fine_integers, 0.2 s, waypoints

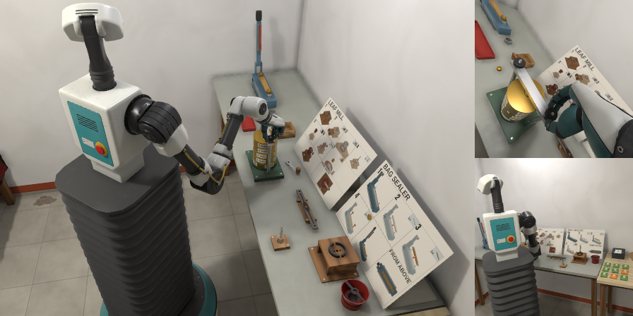R 497 -305 224, 0 1 -100, 95 -32 0, 23, tips 15 27 124, 24 65 125, 6 66 125, -10 40 63, -21 39 56. Base. Camera -682 -882 1215, 65 41 -65, 53 -85 0
49702,-30527,22399,-25509,-18285,-103,2294,1476,2742,12419,2371,6521,12518,605,6551,12502,-993,4007,6271,-2081,3922,5613,0,0,0

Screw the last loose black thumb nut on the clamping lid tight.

49784,-30543,22338,-29325,-11302,63,770,1576,3837,12199,2287,6009,12411,558,6008,12323,-1000,4014,6123,-2063,3970,5454,1,-2,0
